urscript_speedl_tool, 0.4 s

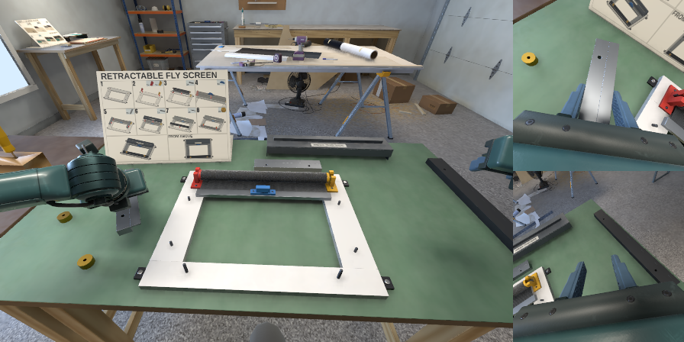R 437 245 322, 35 65 68, 89 -1 -45, 44. L -316 374 391, -31 74 60, 89 0 46, 45. Base. Head 2 38. Camera 446, 0 61 79, 100 0 0

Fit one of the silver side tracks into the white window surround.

speedl(in_tool([0.000, 0.000, 0.000, 0.00, 0.00, 0.00]), a=5) # right
rq_move(153) # right
speedl(in_tool([-0.095, 0.067, -0.068, -0.45, 0.00, 0.52]), a=5) # left
rq_move(174) # left
set_base([0.000, 0.000, 0.000])
set_head([0.00, 0.00])
